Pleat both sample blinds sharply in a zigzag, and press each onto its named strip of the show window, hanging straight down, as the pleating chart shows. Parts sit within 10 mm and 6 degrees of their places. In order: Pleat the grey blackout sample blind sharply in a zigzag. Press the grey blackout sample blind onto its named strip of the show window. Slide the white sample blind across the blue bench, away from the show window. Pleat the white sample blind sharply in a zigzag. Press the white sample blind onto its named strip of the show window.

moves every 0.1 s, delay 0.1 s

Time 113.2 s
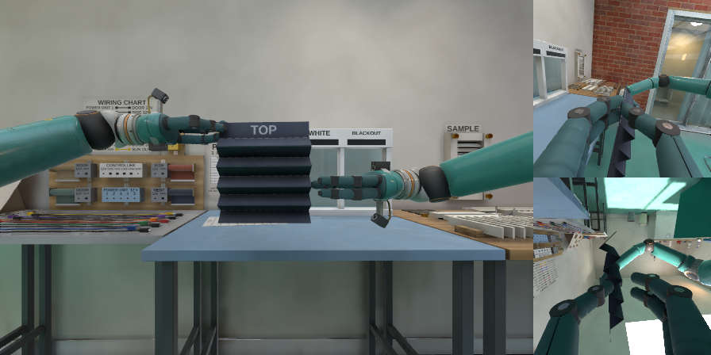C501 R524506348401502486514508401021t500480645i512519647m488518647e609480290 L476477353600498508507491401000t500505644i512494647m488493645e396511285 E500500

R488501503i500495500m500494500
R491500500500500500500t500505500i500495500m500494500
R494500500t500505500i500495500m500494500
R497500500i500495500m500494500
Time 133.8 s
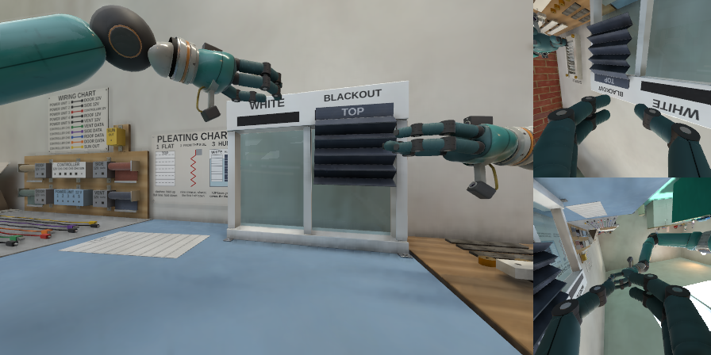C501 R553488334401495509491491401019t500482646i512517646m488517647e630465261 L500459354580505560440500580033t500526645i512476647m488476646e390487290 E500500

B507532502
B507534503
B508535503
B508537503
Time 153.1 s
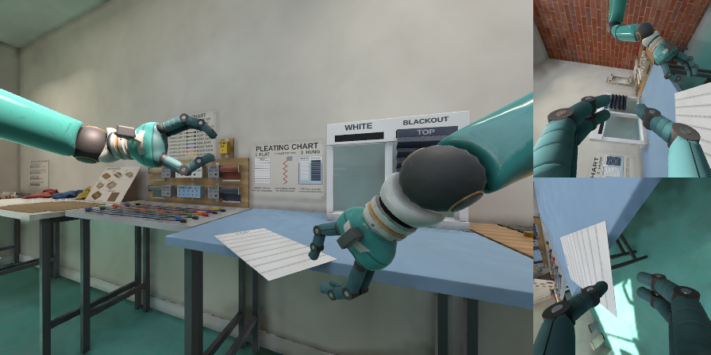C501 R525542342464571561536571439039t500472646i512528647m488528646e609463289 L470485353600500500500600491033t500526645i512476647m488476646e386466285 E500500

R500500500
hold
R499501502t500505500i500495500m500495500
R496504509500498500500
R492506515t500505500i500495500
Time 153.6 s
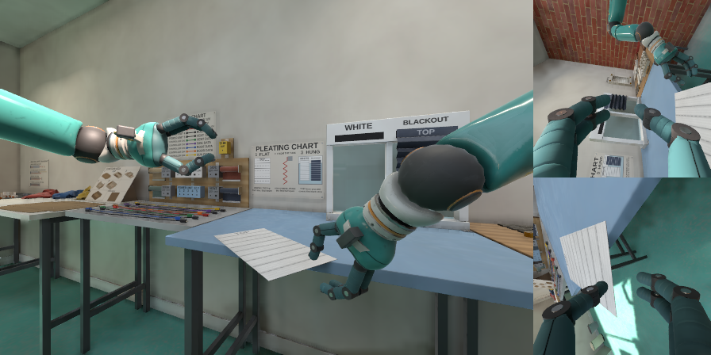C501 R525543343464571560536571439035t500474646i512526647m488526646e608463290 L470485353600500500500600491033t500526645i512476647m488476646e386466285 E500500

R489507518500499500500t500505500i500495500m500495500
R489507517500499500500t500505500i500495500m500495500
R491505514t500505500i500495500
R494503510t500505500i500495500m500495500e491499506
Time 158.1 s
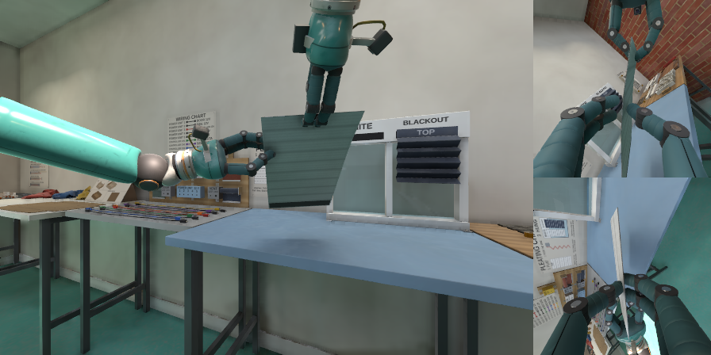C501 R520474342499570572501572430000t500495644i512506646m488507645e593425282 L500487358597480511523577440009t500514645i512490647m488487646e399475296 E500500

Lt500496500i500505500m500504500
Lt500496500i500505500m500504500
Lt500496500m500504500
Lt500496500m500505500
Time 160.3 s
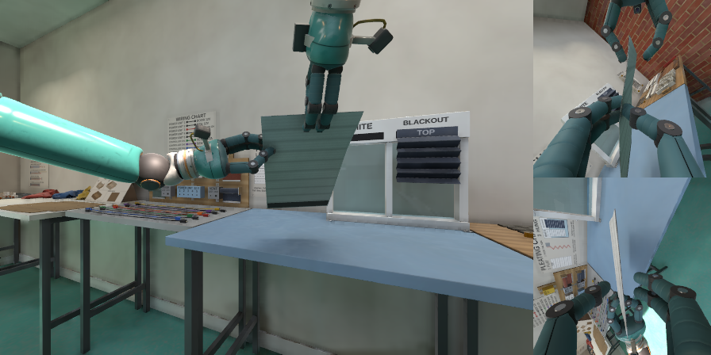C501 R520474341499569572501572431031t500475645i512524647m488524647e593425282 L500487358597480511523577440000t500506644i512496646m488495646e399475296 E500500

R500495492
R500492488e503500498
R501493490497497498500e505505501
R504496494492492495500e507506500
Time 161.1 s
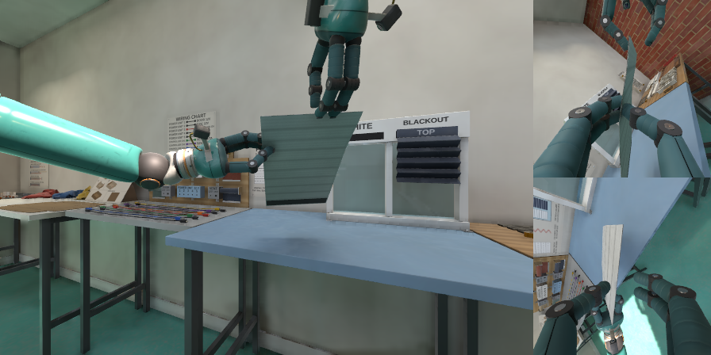C501 R524470335494585552531552420032t500475645i512524647m488524647e600429281 L499486359597479510523581446000t500506644i512496646m488495646e399475296 E500500

R522498500479458497500e515529508 L488491508520499501500
R524499502482455503500e513525506 L486489508524499500500
R524501504487454510500e514526504 L484487508527499500500
R524503506492454517500e512527505 L484488507527499501500
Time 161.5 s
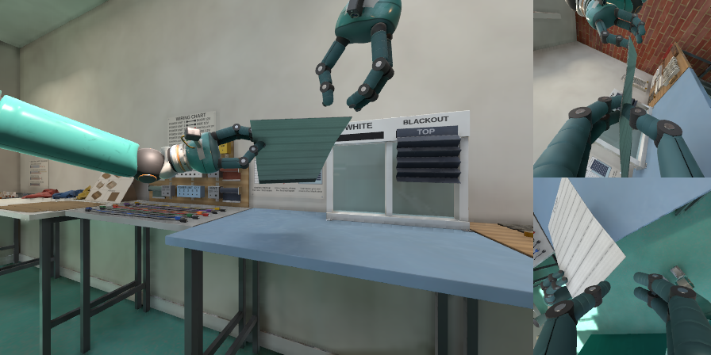C501 R533469334473595514577530443032t500475645i512524647m488524647e606441283 L493481362597478504522594475000t500506644i512496646m488495646e401475297 E500500

R524506509498456523500e513530503 L485489506525499501500
R522506511503459529500 L487488504522499500500
R520507512510463533500 L490492502517499500500
R516508513516468537500 L494495501511499500500
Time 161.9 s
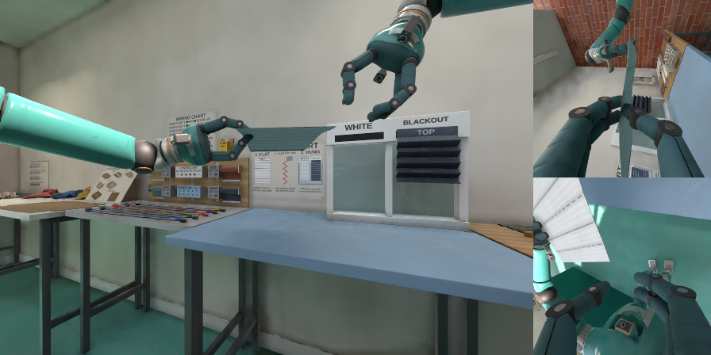C501 R542471337441579483580559495032t500475645i512524647m488524647e611455286 L487476364598479498521597510000t500506644i512496646m488495646e402475297 E500500

R512509513522475538500 L497497500505500500500
R507509514527483539500
R501508514532490538500
R496508514536497536500e514540487 L500500500500500500500
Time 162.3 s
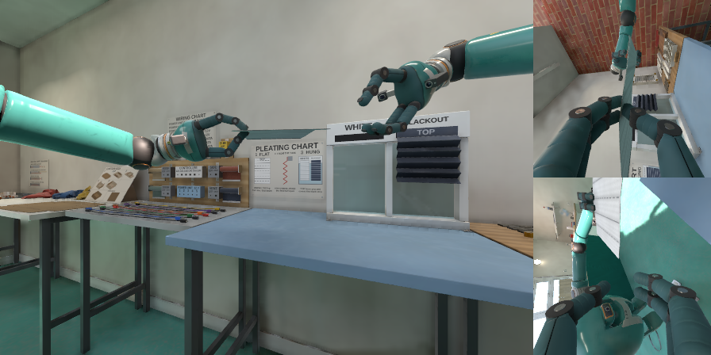C501 R545474342412542478531586541032t500475645i512524647m488524647e615472285 L486475364598479497521596517000t500506644i512496646m488495646e402475297 E500500

R491506513536503530500
R488504512533508525500
R488503508525508518500
R492502505516506511500
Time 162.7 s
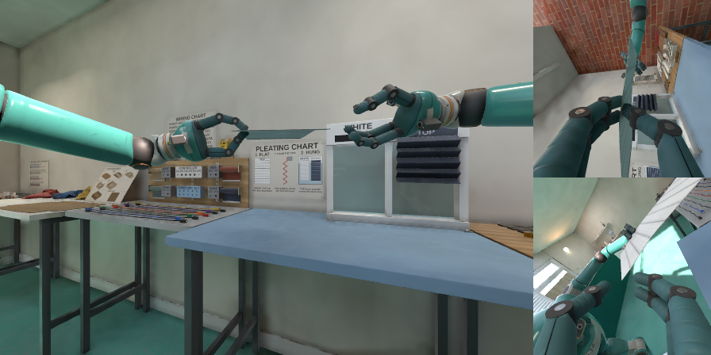C501 R540475348400507495501562579032t500475645i512524647m488524647e619487279 L486476364598479497521596517000t500506644i512496646m488495646e402475297 E500500

R495501503509503505500
hold
hold
hold
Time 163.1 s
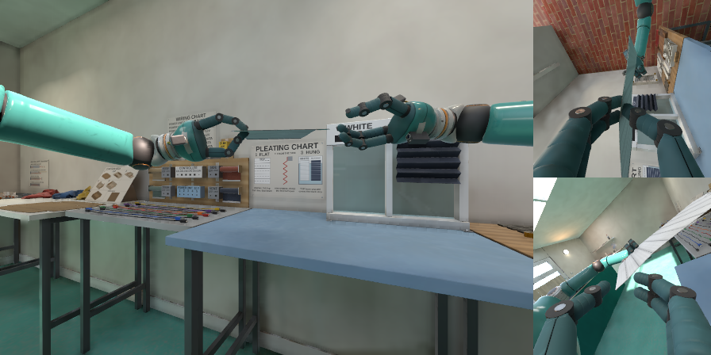C501 R538475349400500499500552585032t500475645i512524647m488524647e619490279 L486476364598479497521596517000t500506644i512496646m488495646e402475297 E500500

hold
R495504497480495506500t500505500i500495500m500495500
R490507495462490512500
R490509495460490512500t500505500i500495500m500495500e493511505
R492506496467492509500t500505500i500495500m500495500
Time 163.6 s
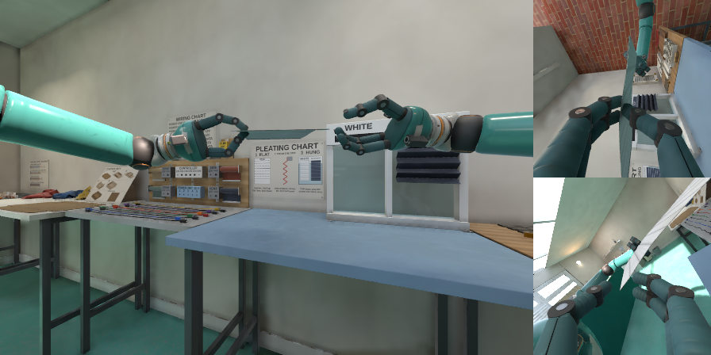C501 R536477347401488492486578561024t500479645i512520647m488520647e617494281 L486476364598479497521596517000t500506644i512496646m488495646e402475297 E500500

R493505495471492508500t500505500i500495500m500495500
R492505496473493508500t500505500i500495500m500495500
R489504498483496505500t500505500i500495500m500495500
R487502499t500505500i500495500m500495500
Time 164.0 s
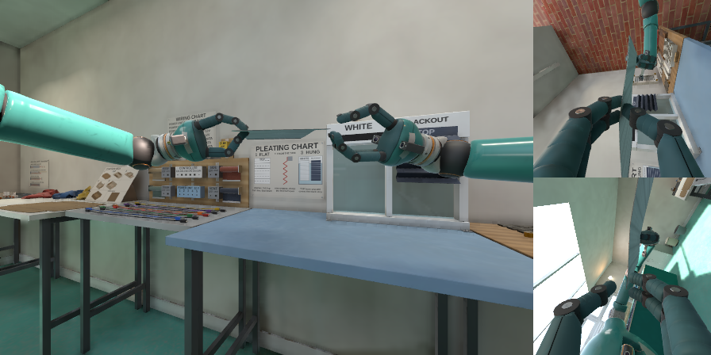C501 R532479346404474490472594522013t500485645i512515647m488515647e615498281 L486476364598479497521596517000t500506644i512496646m488495646e402475297 E500500

R489501499t500505500i500495500m500495500
R493500500500500500500t500505500i500495500m500495500
Rt500505500i500495500m500495500 Lt500472481i500527483m500524485
R500500500t500505500i500495500m500495500
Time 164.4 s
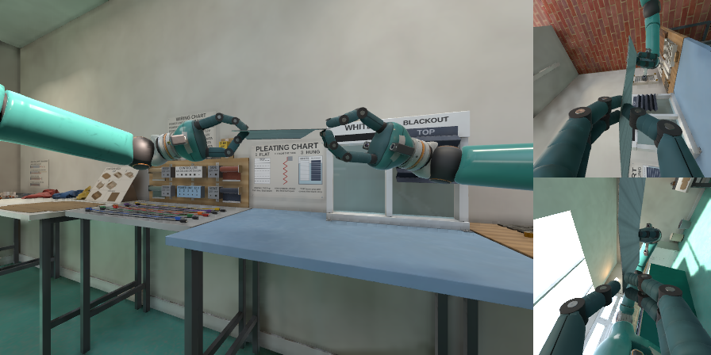C501 R528479345404473490472594520002t500491645i512509647m488509647e614498282 L486475364598479497521596517000t500506644i512496646m488495646e402475297 E500500

Rt500505497i500495498m500496498
Rt500518490i500486493m500487493
Rt500528480i500477486m500478487
Rt500531478i500475485m500476486 L499500501501500500500
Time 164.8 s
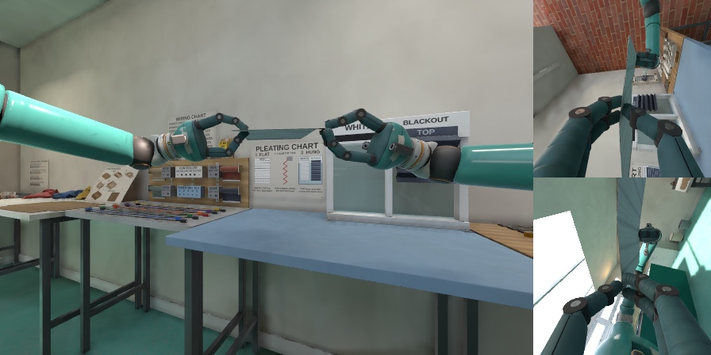C501 R528479345404473491472594520000t500493645i512507646m488506646e614498282 L486476364598479497521596517000t500507644i512496646m488495645e402475297 E500500

R499499500495500500500i500475485m500476486 L499498501504500500500
R498498500489500501500 L498496500508500501500
R497497500479500501500 L496492499515500501500
R495496500470501501500e513489490 L494488498522500501500
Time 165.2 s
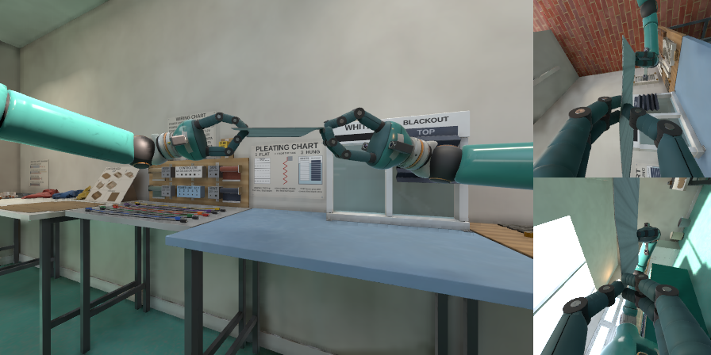C501 R528479345404472494472595509000t500494644i512506646m488506645e616498280 L485474364598480495520595525000t500507644i512496646m488495645e403474298 E500500

R494494501462501501500 L494486496527500501500
R493492502457501501500 L493485495531500501500
R492493503455501501500 L493486493532500501500
R492493504455502501500 L493486492532500501500e498488499
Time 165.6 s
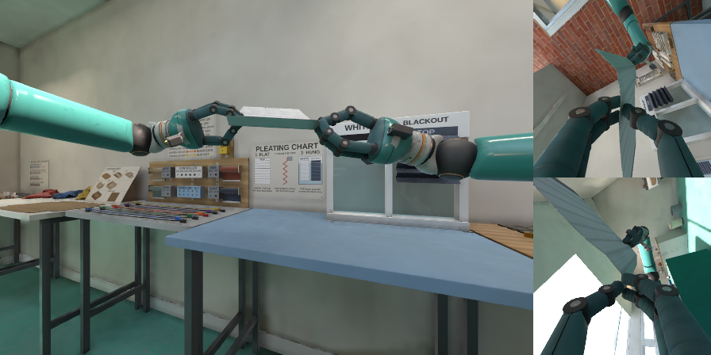C501 R525476346404474512471585455000t500494644i512506646m488506645e622490276 L483469362598486488519576562000t500507644i512496646m488495645e403472298 E500500

R493494504459502501500 L494489491529500501500
R494495504465501501500 L495491492525500501500
R494497503475501501500 L496494494518500501500
R492497502484501500500 L498496496511500501500
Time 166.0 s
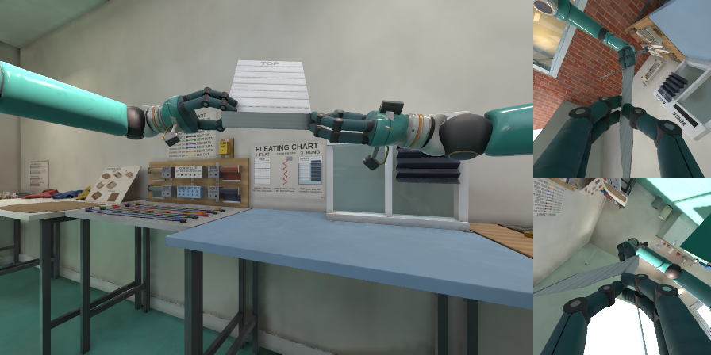C501 R522474348405484526470547417000t500494644i512506646m488506645e624480274 L480464359598494483518546587000t500507644i512496646m488495645e401468297 E500500

R490499501492500500500 L500499498505500500500
R488499500 L501500499
R488500500
R489498500m500477488
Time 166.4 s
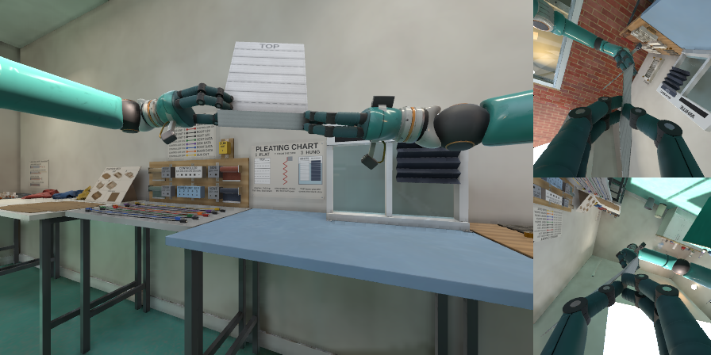C501 R519474349405488528470538413000t500494644i512506646m488505645e624478275 L478463358599495484517539590000t500507644i512497646m488494645e400468296 E500500

R491498499505500500500
R492499498509500500500e496505505
R493500498511500500500e496507505
R493498498511500500500e496510504
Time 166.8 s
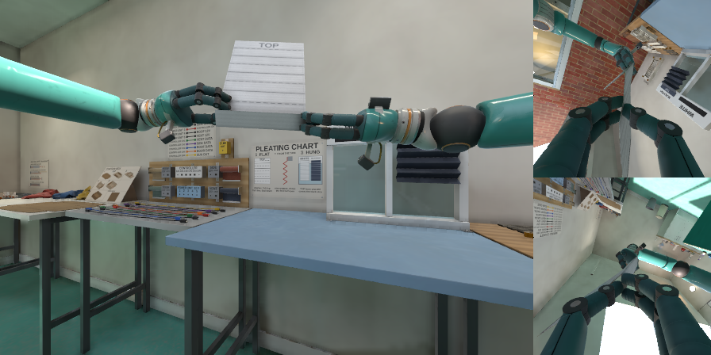C501 R518474349405486527469544416000t500494644i512506645m488505645e623480276 L478463358599495484517539590000t500506644i512497645m488494645e400468296 E500500

R493498498508499500500
hold
hold
hold
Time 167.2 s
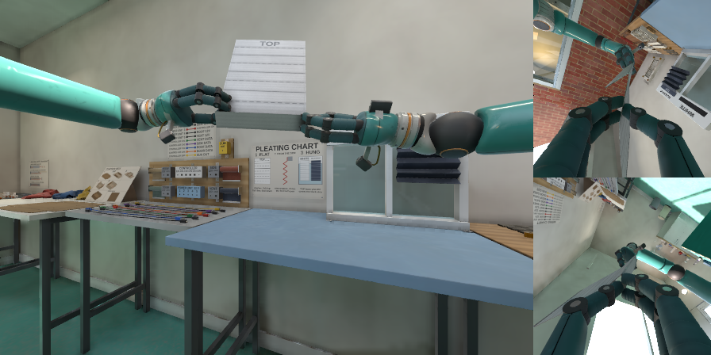C501 R518475348405484526470551420000t500494644i512506645m488505645e623482276 L478463358599495484517539590000t500506644i512497645m488494645e400468296 E500500

R501497499505500500500t500523486i500481490m500483492 Lt500472482i500525485
R507498499509500500500t500508496i500493497m500494498
R508500499513500500500t500499500i500501500m500501500
R506501499516500500500t500498500i500502500m500502500
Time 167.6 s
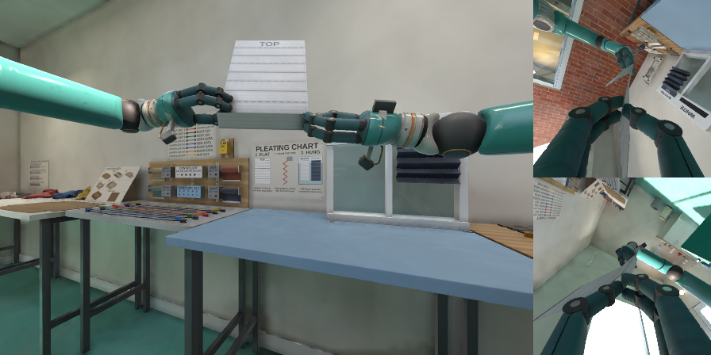C501 R521474348405482524470557424000t500493644i512507646m488506645e623484275 L479464358598495483518539590000t500507644i512497646m488494645e401468296 E500500

R503502499516500500500t500498500i500503500m500503500
R501502499516500499500t500497500i500504500m500504500
R500501500520499495500t500491500i500508500m500509500 L500500500
R500499502525498490500m500508501
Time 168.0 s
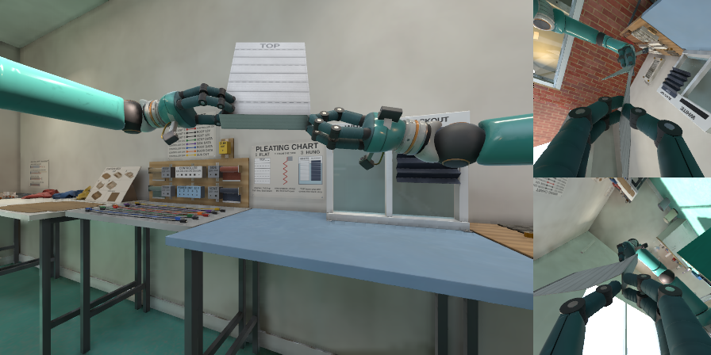C501 R522475347404478519471574440004t500489645i512511646m488510645e622488276 L480464358598495483518540590000t500507644i512497646m488494645e401468296 E500500

R500498504534497484500i500506501
R499498504542496480500t500497501m500503501e490482515
R499498504544496478500
R499498504542497479500
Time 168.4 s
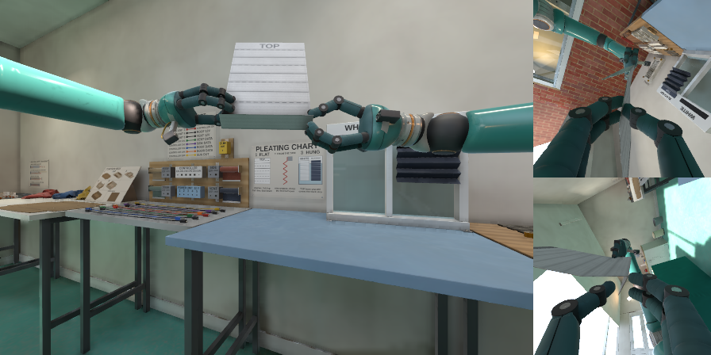C501 R521475349400495506494599488018t500482645i512517647m488517646e618482282 L480464358598495483518540590000t500507644i512497646m488494645e401468296 E500500

R499498503531498485500m500501500
R499499502520498491500
R500500501510499495500
hold
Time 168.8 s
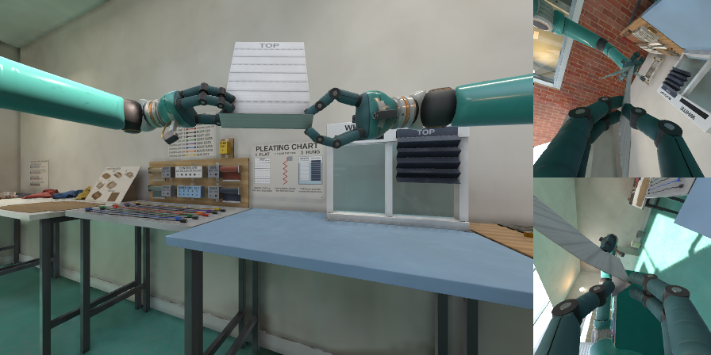C501 R521475350401513503513595530019t500481646i512518647m488518647e617478284 L480464358598495483518540590000t500507644i512497646m488494645e401468296 E500500

hold
hold
hold
R499499502494500501500t500506500i500494500m500495500
R499498503489501501500
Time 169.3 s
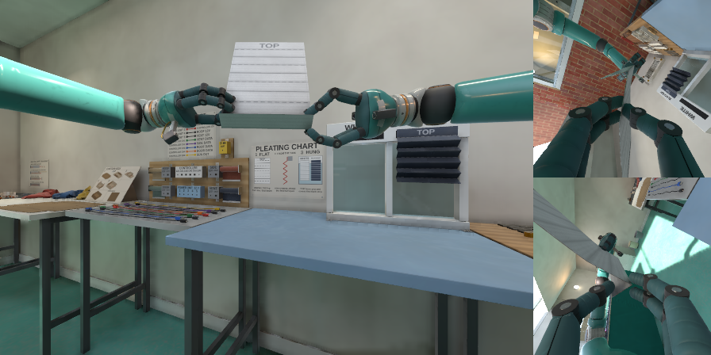C501 R521475350401513503514595527018t500482646i512517647m488517647e616478284 L480464358598495483518540590000t500507644i512497646m488494645e401468296 E500500

R499498503490501501500t500506500i500494500m500495500
R500499502494500500500t500506500i500494500m500495500
R500500501497500500500t500506500i500494500m500495500
Rt500506500i500494500m500495500
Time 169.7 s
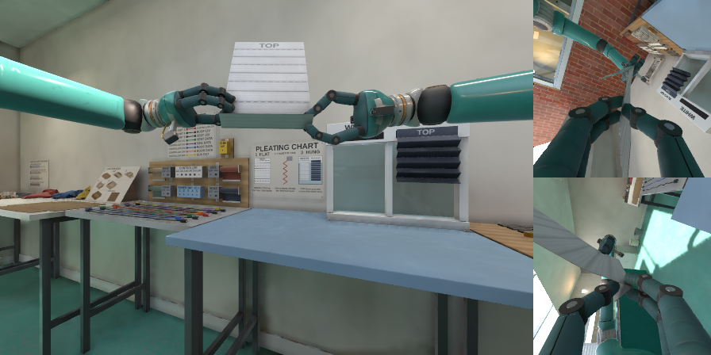C501 R521474351401513503513598517003t500490646i512510647m488511647e616477285 L480464358598495483518540590000t500507644i512497646m488494645e401468296 E500500

Rt500505500i500494500m500495500
Rm500495500
Rt500506497i500494497m500495498
Rt500515491i500488493m500489494
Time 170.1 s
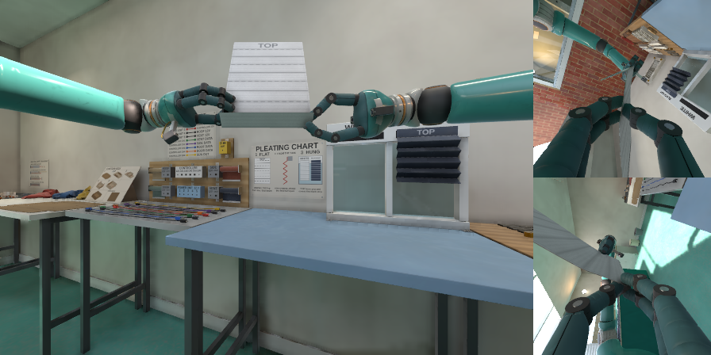C501 R521474351401513503513598517000t500494646i512505647m488507647e616477284 L480464358598495483518540590000t500507644i512497646m488494645e401468296 E500500

Rt500523486i500482490m500483491
Rt500522486i500483490m500484491
R500500500i500483491m500485492
Rt500522485i500481489m500483491
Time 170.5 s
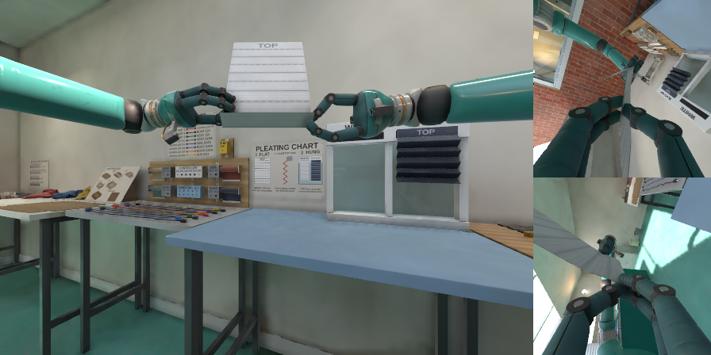C501 R521474351401513503513598517000t500498644i512503645m488504645e616477285 L480464358598495483518540590000t500507644i512497646m488494645e401468296 E500500

Rt500521486i500482490m500484491 Lt500478487i500520489m500519489
Rt500519488i500483491m500486492 Lt500492496i500507497m500507497
L499500500t500501500i500499500m500499500
Rm500486493 Lt500502500i500498500m500498500
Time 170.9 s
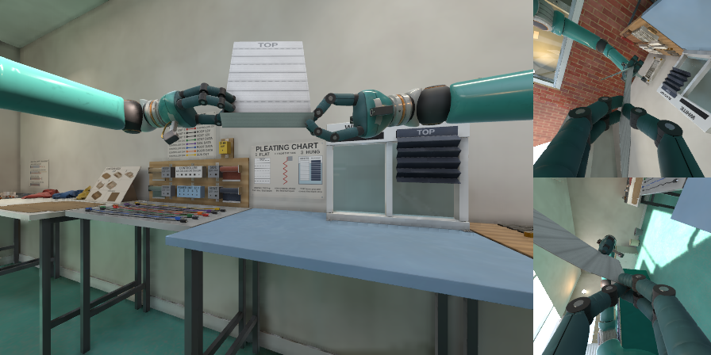C501 R521474351401513503513598517000t500498644i512503645m488504645e616477285 L480464358598495483518540590000t500508644i512495646m488494646e401468296 E500500

Lt500503500i500497500m500497500
Lt500503500i500497500m500496500
Lt500514500i500485499m500488500
Lt500514501i500483500m500486501
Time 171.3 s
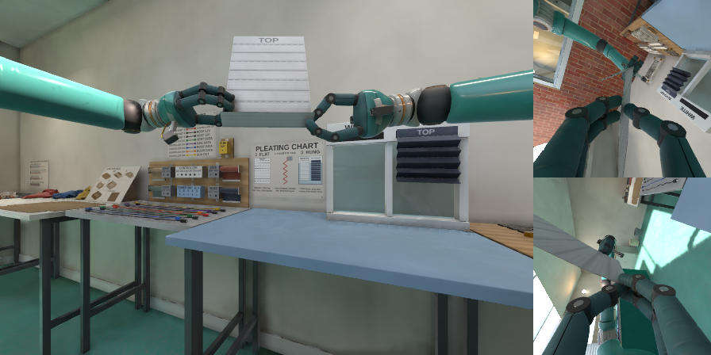C501 R521474351401513503513598517000t500498643i512503645m488504645e616477285 L480464358598495483518540590007t500514645i512490646m488489646e401468296 E500500

Li500486500m500488501
hold
hold
hold
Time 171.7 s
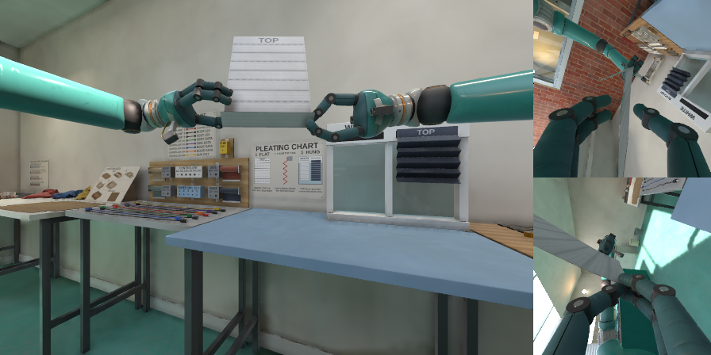C501 R521474351401513503513598517000t500498643i512503645m488504645e616477285 L480464358598495483518540590031t500525645i512476646m488476647e401468296 E500500

Lm500499500
hold
L499500500
hold
L497500500
L492500500
L488500500500500501500
L486501500498499501500
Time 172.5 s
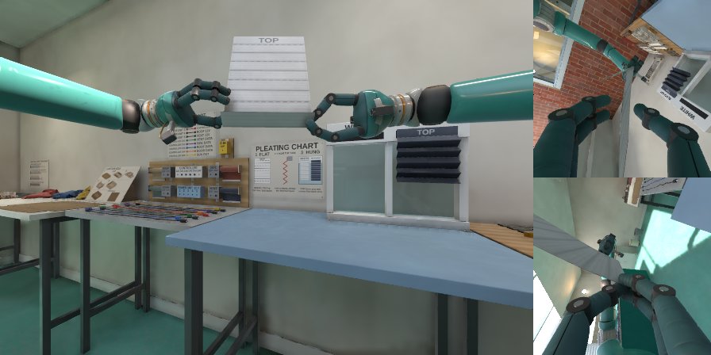C501 R521474351401513503513598517000t500498643i512503645m488504645e616477285 L477464358598495483518540590031t500525645i512476646m488476647e400468296 E500500

L486502499494497502500
L489505498489495503500
L492506498486494503500
L494507498485493504500
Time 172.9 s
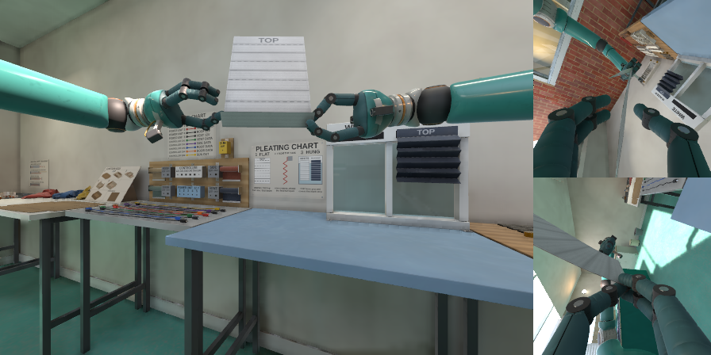C501 R521474351401513503513598517000t500498643i512503645m488504645e616477285 L472465357599497489511551585031t500525645i512476646m488476647e393467291 E500500

L495507498485493504500
L496505498488495503500
L497504498492497502500
L498502499496498501500
